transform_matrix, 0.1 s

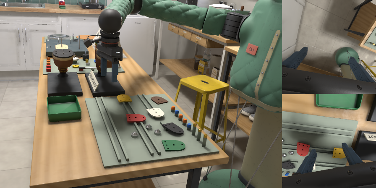R 778 -159 951, 0 0 -100, 18 -98 0, 68. L 564 563 1156, 0 0 -100, 0 -100 0, 110. Base. Camera 1142 788 1306, -44 -81 -39, -89 45 7
right matrix: 0.983 0.182 0.003 0.778 0.182 -0.983 -0.001 -0.159 0.003 0.001 -1.000 0.951; gripper: 0.068
left matrix: 1.000 -0.001 -0.002 0.564 -0.001 -1.000 -0.002 0.563 -0.002 0.002 -1.000 1.156; gripper: 0.110
base: 0.000 0.000 0.000

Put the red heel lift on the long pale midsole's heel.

right matrix: 0.999 -0.047 0.000 0.754 -0.047 -0.999 0.000 -0.109 0.000 0.000 -1.000 0.916
